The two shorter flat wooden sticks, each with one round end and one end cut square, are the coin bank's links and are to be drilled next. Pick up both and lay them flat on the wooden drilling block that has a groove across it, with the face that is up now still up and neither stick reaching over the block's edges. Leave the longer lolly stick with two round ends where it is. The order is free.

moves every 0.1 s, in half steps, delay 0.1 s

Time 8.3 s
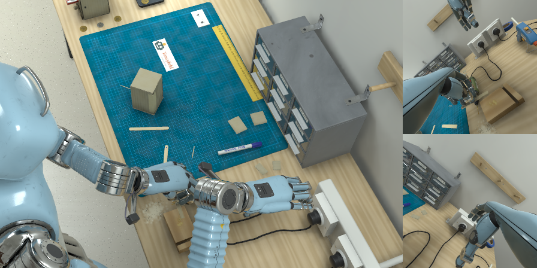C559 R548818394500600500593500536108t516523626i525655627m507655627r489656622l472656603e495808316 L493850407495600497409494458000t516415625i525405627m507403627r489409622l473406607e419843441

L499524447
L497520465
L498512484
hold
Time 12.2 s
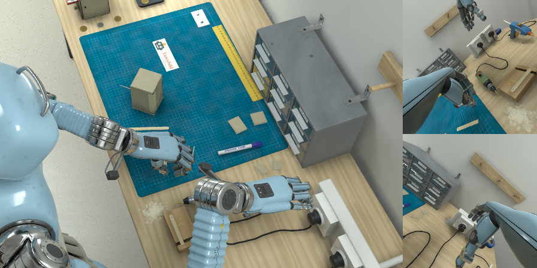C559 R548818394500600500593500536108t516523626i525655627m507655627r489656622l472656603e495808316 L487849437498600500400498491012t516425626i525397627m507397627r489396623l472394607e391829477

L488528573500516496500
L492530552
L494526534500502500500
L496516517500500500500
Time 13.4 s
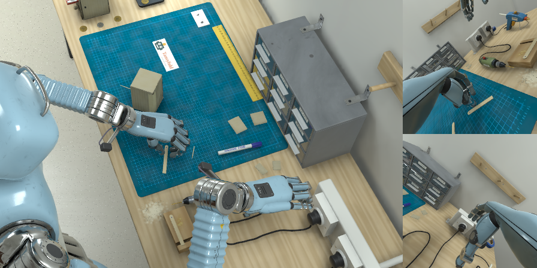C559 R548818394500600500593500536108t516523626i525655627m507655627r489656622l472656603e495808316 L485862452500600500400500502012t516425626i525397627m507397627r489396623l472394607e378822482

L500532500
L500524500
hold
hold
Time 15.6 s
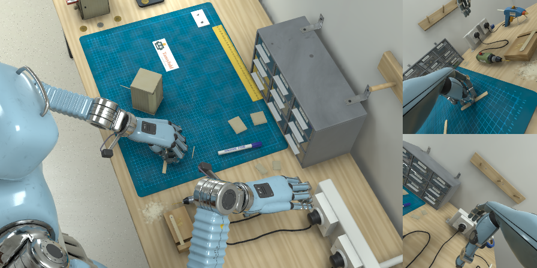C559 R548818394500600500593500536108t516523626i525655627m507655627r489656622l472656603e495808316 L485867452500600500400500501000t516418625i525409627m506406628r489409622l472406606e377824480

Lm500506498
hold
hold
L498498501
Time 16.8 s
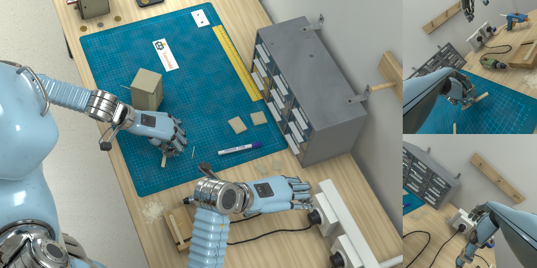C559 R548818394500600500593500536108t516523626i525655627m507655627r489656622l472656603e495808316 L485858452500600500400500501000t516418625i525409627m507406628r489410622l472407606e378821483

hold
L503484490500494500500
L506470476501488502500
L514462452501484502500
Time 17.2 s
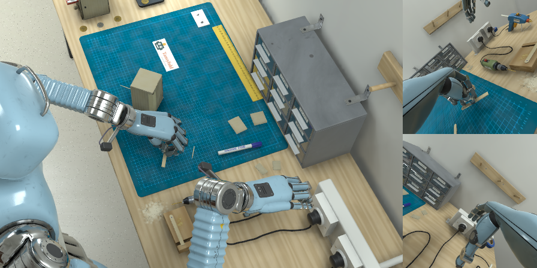C559 R548818395500600500593500536108t516523626i525655627m507655627r489656622l472656603e495808316 L486855450500600500400500497000t516418625i525409627m507406628r489410622l472407606e381824481

L519462433500478504500
L524472418500474504500
L527484410500474504500
L528492406500474504500
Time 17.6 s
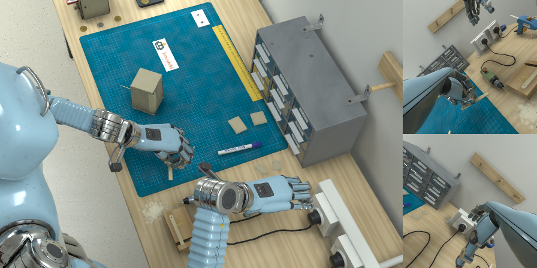C559 R548818394500600500593500536108t516523626i525655627m507655627r489656622l472656603e495808316 L491849433497600499402497479000t515417625i525409627m507406628r489410622l472407606e401836467

L527496404500474504500e598532404
L525500404499474503500e589520403
L524506407499474503500e576512402
L521514417499478503500
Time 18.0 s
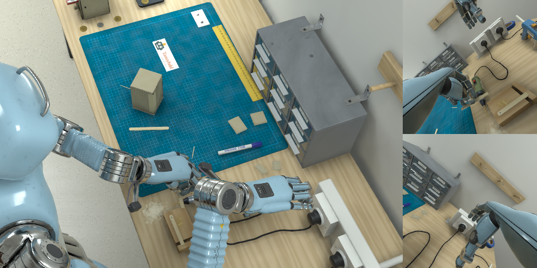C559 R548818394500600500593500536108t516523626i525655627m507655627r489656622l472656603e495808316 L496849413495600497409494459000t515417625i525409627m507406628r489410622l472407606e420841446

L519522428499482503500
L515526449
L509522467500498500500
L502512484
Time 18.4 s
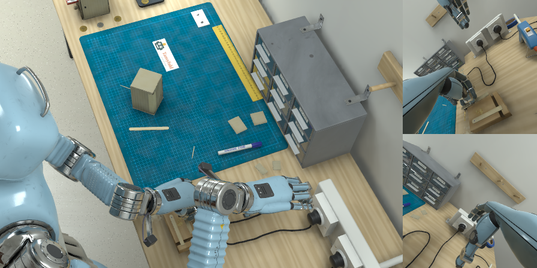C559 R548818394500600500593500536108t516523626i525655627m507655627r489656622l472656603e495808316 L500854402494600497413493452000t515417625i525409627m507406628r489410622l472407606e425842435

hold
hold
hold
hold
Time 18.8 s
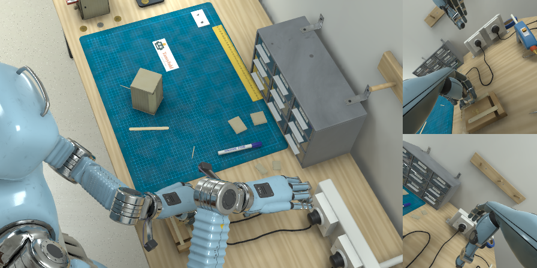C559 R548818394500600500593500536108t516523626i525655627m507655627r489656622l472656603e495808316 L500855400494600497413493452000t515417625i525409627m507406628r489410622l472407606e425842434

L500516500
L500532500
L498532501
L498522501
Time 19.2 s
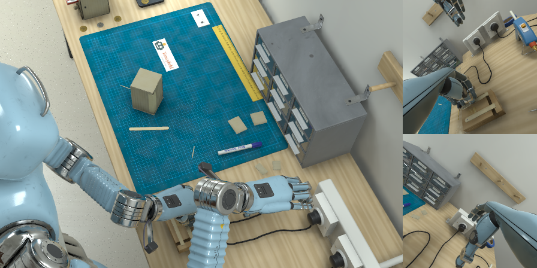C559 R548818394500600500593500536108t516523626i525655627m507655627r489656622l472656603e495808316 L500860400494600497413493452000t515417625i525409627m507406628r489410622l472407606e422843435

L499510498
hold
L500500500
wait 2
Lt501494498i500501499m499502498r500497500l500497500
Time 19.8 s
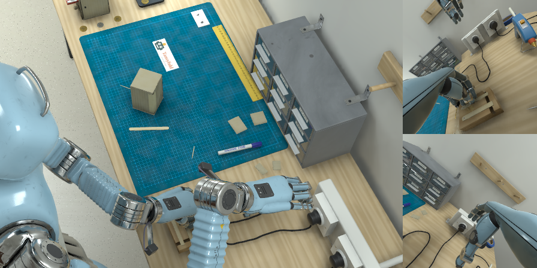C559 R548818394500600500593500536108t516523626i525655627m507655627r489656622l472656603e495808316 L500861400494600497413493452000t515417625i525409627m507406628r489410622l472407606e422843435

Lt501502500i501494500m500496499r500491500l500491500
Lt501505501i502489500m500492499r500489500l500490500
Lt501508501i500490500m500491500r500490500l500490500
Lt500507501
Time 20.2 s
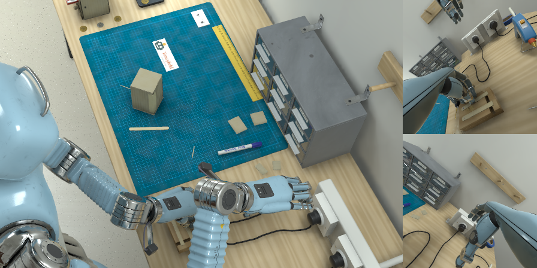C559 R548818394500600500593500536108t516523626i525655627m507655627r489656622l472656603e495808316 L500861400494600497413493452004t516421626i526401627m507400627r489400622l472398606e422843435

Lt500501500i499497500
Lt500501501i499498500
Lt500499500
Lt499503501
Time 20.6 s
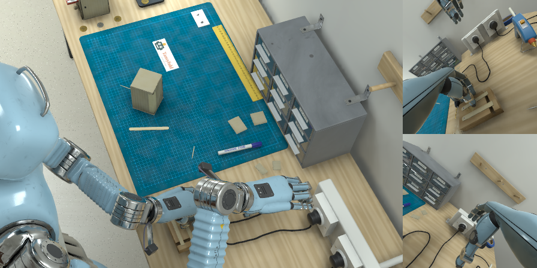C559 R548818394500600500593500536108t516523626i525655627m507655627r489656622l472656603e495808316 L500861400494600497413493452011t516424627i525396627m507396628r489396622l472393606e422843435

Lt499504500
Lt500501499i500501500
L500498500
L500486500
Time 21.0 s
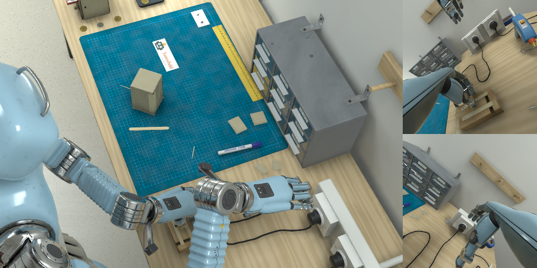C559 R548818394500600500593500536108t516523626i525655627m507655627r489656622l472656603e495808316 L500861400494600497413493452013t516426626i524396627m507396628r489396622l472393606e422843435

L499476498e519492505
L499482498e540478532
L500492500e557462557
Le566450565
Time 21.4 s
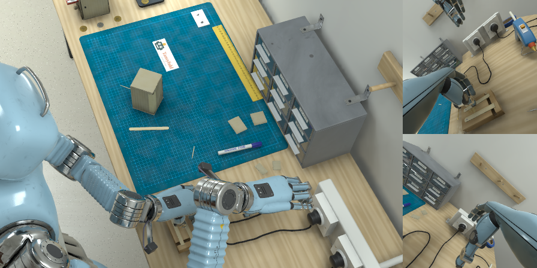C559 R548818394500600500593500536108t516523626i525655627m507655627r489656622l472656603e495808316 L500858400494600497413494452012t516425626i524397627m507396628r489396622l472393606e429839441

Le569444561
Le568438553
Le565432546
Le564426537
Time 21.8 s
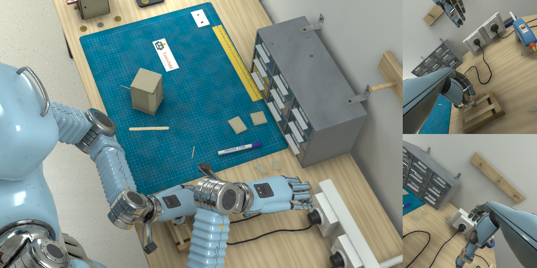C559 R548818394500600500593500536108t516523626i525655627m507655627r489656622l472656603e495809316 L500858400495600497413494452012t516425626i524397627m507396628r489396622l472393606e440829451

Le563422529
Le562416521
Le559412514
Le555410504
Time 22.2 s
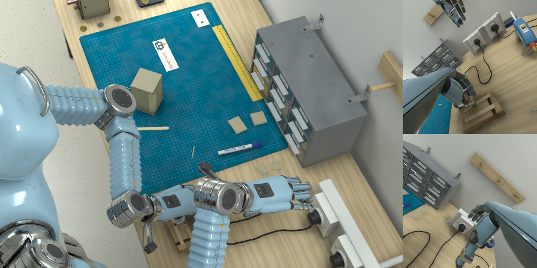C559 R548818394500600500593500536108t516523626i525655627m507655627r489656622l472656603e495808316 L500858400495600497413494452012t516425626i524397627m507396628r489396622l472393606e456808458

Le554408496
Le551406487
Le547402477
Le541400467
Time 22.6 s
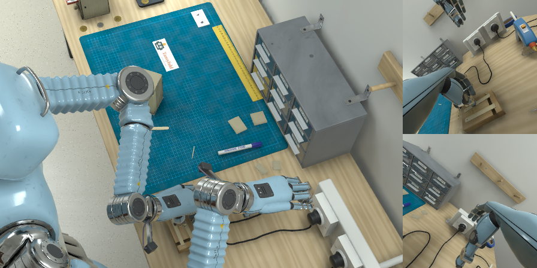C559 R548818394500600500593500536108t516523626i525655627m507655627r489656622l472656603e495808316 L500858400495600497413494452012t516425626i524397627m507396628r489396622l472393606e467788455

Le535402458
Lt500501500i500498500m500499499r500498500l500499500e531400447
L497480499t500507503i500488500m500489500r500488500l500488500e519418456
L495450498t500509501m500489500e506434487
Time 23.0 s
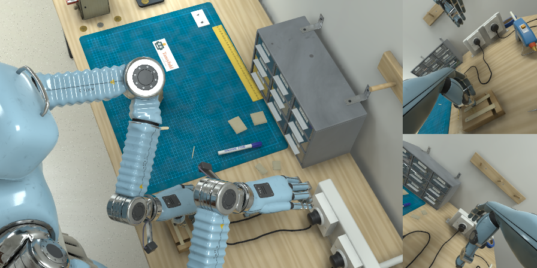C559 R548818394500600500593500536108t516523626i525655627m507655627r489656622l472656603e495808316 L500858400494600497413494452014t516426626i524396627m507396627r489395622l472392606e474768446

L487426494e498442501
L480412488t500505500e496432501
L478416487t500507501e495430491
L480430488t500502499e493442494
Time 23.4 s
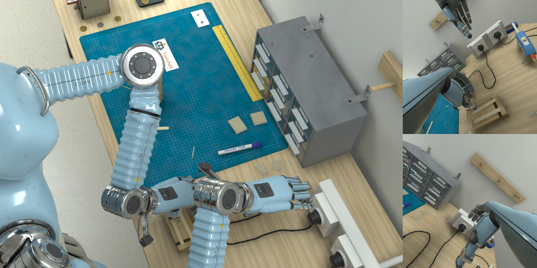C559 R548818395500600500593500536108t516523626i525655627m507655627r489656622l472656603e495808316 L497844399494600496413493452033t516435628i524385627m507386627r489385622l472382606e473757446

L486456492
L494482496
L499496498t500499499
hold
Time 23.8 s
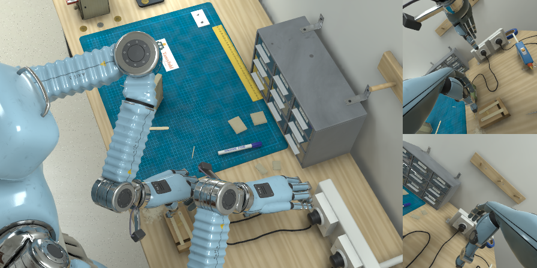C559 R548818394500600500593500536108t516523626i525655627m507655627r489656622l472656603e495809316 L494834397494600497413493452035t516437628i524385627m507385627r489384622l472382606e472749445

hold
hold
hold
hold
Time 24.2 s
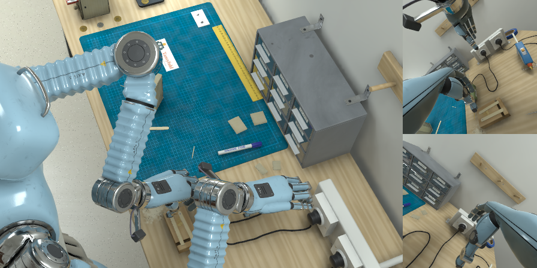C559 R548818394500600500593500536108t516523626i525655627m507655627r489656622l472656603e495809316 L494834397494600497413493452035t516437627i524385627m507385627r489384622l472382606e472749445

hold
hold
hold
hold
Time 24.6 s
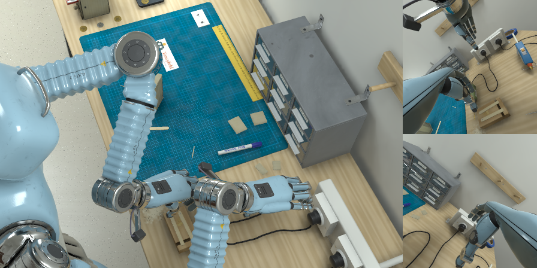C559 R548818394500600500593500536108t516523626i525655627m507655627r489656622l472656603e495809316 L494834397494600497413493452035t516437627i524385627m507385627r489384622l472382606e472749445

done
